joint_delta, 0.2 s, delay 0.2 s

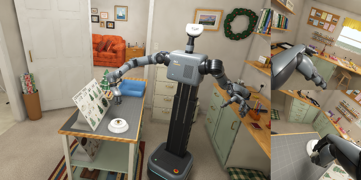R joints 3 72 -10 104 100 -65 -54, 487 -375 146, -1 -1 -100, 43 90 -1, 14, tips 16 31 123, 25 62 124, 6 60 124, -13 55 121. L joints -52 17 44 140 -112 29 -136, 369 419 339, 83 -33 -46, -46 -86 -22, 96, tips 17 13 122, 29 -106 123, 6 -107 125, -18 -107 121. Torso joints 799. Base. Camera 1453 451 836, -75 -51 -41, -58 81 5

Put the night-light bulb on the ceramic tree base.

R820315322246475297271486t502514496i499491497m500495498r500500500 L498501500499504498497500 B500500500
